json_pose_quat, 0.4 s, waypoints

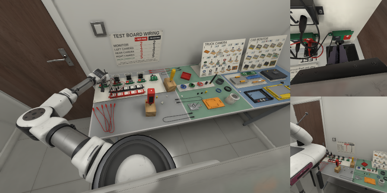R 909 206 74, 61 16 -77, -24 97 0, 8. Base. Head -11 52. Camera 243 -15 655, 60 -12 -79, -20 -98 0
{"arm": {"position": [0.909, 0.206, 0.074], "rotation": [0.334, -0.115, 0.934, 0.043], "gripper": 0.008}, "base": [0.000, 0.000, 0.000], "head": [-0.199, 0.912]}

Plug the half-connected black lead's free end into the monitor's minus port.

{"arm": {"position": [0.909, 0.205, 0.064], "rotation": [0.334, -0.115, 0.935, 0.043], "gripper": 0.000}, "head": [-0.198, 0.911]}
